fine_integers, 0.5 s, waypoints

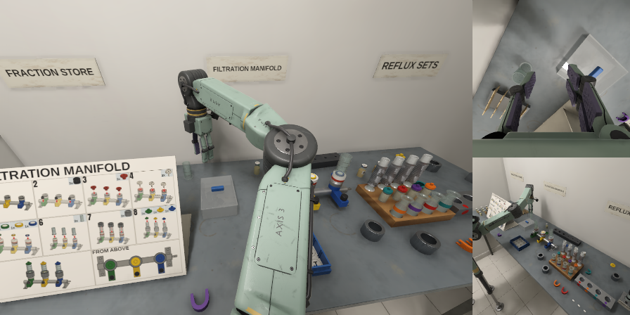R 820 71 995, -1 0 -100, -76 -65 0, 53. Base. Camera 245 -7 1353, 83 -7 -55, -8 -100 0
82032,7142,99537,28541,-13075,-92,5270,0,0,0

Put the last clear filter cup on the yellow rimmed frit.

85846,14759,96974,28585,-13089,-19,5367,9,-23,0
